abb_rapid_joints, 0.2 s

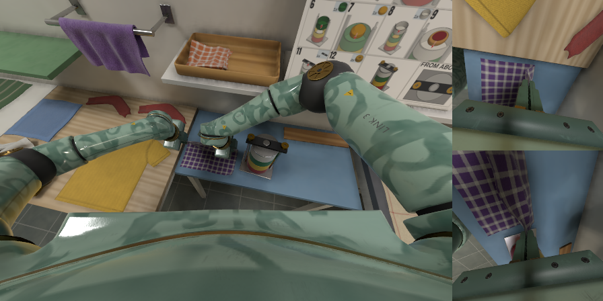R joints 86 -5 -128 82 -133 84 -3, 424 -25 96, 26 -29 -92, 94 -16 31, 2. L joints 50 42 -76 100 63 -75 -19, 469 183 93, 33 -12 -94, 92 -19 35, 2. Torso joints 423. Base. Camera 105 0 662, 48 0 -88, -1 -100 0
T_ROB_R: MoveAbsJ [86.4,-5.3,-128.5,82.4,-132.6,83.5,-3.0], vmax, fine, tool0;
T_ROB_R: g_MoveTo 1.8;
T_ROB_L: MoveAbsJ [50.3,42.4,-76.5,100.4,63.4,-74.9,-19.2], vmax, fine, tool0;
T_ROB_L: g_MoveTo 1.8;
Set_torso [423.1];
Set_base [0.0,0.0,0.0];

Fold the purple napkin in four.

T_ROB_R: MoveAbsJ [85.6,-4.7,-128.0,83.7,-132.5,83.0,-2.2], vmax, fine, tool0;
T_ROB_R: g_MoveTo 1.0;
T_ROB_L: MoveAbsJ [49.7,43.3,-76.9,101.4,64.3,-75.2,-19.3], vmax, fine, tool0;
T_ROB_L: g_MoveTo 0.0;
Set_base [0.1,0.0,0.0];
